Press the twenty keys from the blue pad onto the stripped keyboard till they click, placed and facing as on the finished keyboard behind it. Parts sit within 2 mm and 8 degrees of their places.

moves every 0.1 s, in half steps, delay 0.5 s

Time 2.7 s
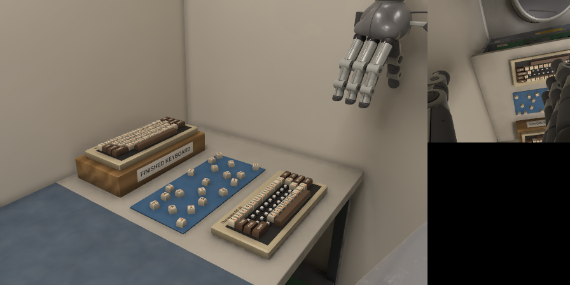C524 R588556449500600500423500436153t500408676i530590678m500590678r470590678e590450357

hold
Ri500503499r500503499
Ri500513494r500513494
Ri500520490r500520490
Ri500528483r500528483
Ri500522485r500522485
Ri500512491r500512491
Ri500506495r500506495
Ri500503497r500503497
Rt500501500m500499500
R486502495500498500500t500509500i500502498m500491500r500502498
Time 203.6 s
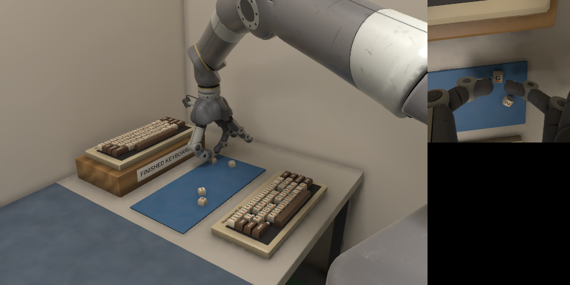C524 R500616490504600504572494570015t500480658i530622660m500518660r470622659e523508400

hold
hold
Rt500505500i500503497m500495500r500502498
hold
Rm500495500
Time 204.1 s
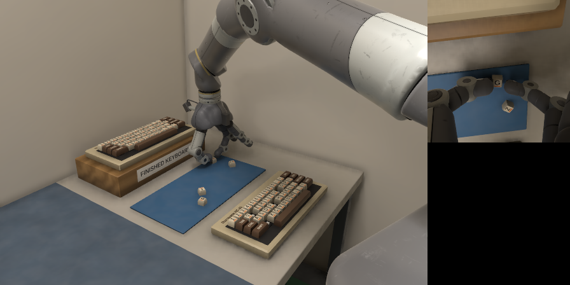C524 R500620490504600504572494570015t500480658i530622660m500518660r470622659e523510401

Rt500504500m500495500
Rt500500499i500502498m500497498r500502498
Ri500500499r500499500
Ri500499501r500498501
R500496500i500499501r500499501
R500492500t500501499m500498499r500501499
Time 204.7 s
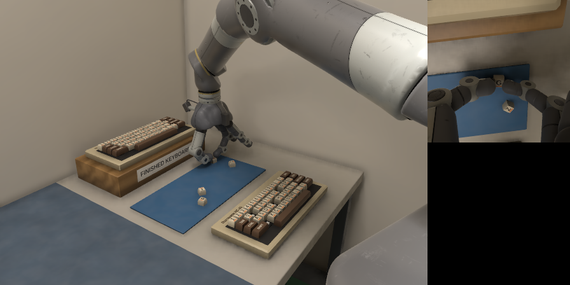C524 R500620490504600505571494570008t500483658i530621660m500515661r470621660e523510401

R500486500
R500484500
R500482500t500502499i500499500r500498501
R503478494r500496503
R511460480500498500500
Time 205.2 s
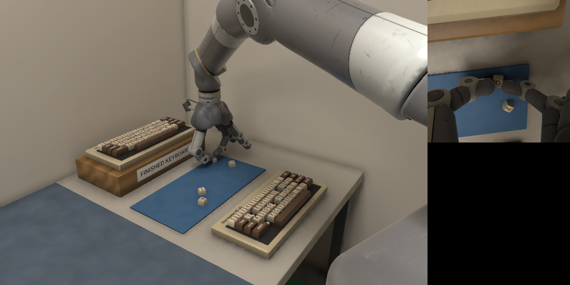C524 R500619490504600504572494570009t500482658i530618663m500514660r470616665e523510401

R520450461i500495503r500496502
R534466438500496500500
R542490421499494499500
R548500407499494499500
R554498397499494499500
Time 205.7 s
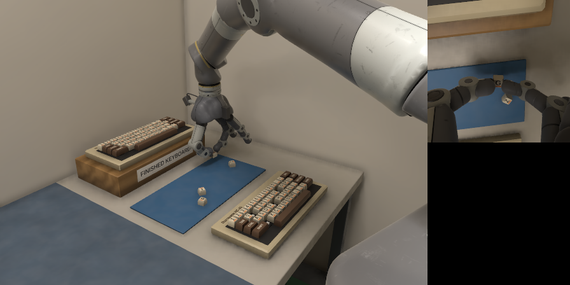C524 R500614489504600505571494570009t500482658i530617663m500514660r470615665e524507400

R559498390499492499500
R559500390500492497500
R557502391499494499500
R557502391499494499500
R556500398499494499500
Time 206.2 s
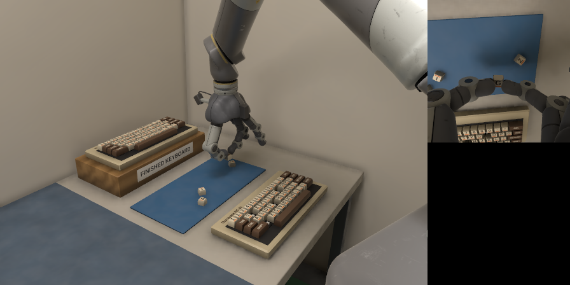C524 R511608469504600505568493573009t500482658i530612666m500514660r470611667e526484388

R551502410499494499500
R537508433
R523514456499498499500
R511510477499498499500
hold
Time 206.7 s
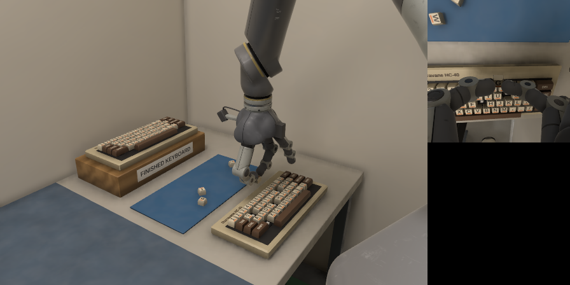C524 R527608439504600507562492578009t500482658i530612666m500514660r470611667e534465373

hold
hold
R500512503
R499522501
R499520501
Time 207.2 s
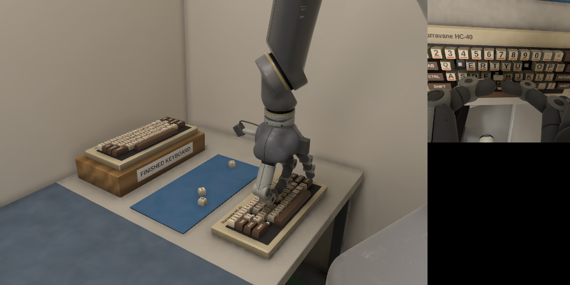C524 R534610425504600507560492580009t500482658i530612666m500514660r470611667e539458367

R500512500
R501506499
hold
hold
Rt500501500m500498499
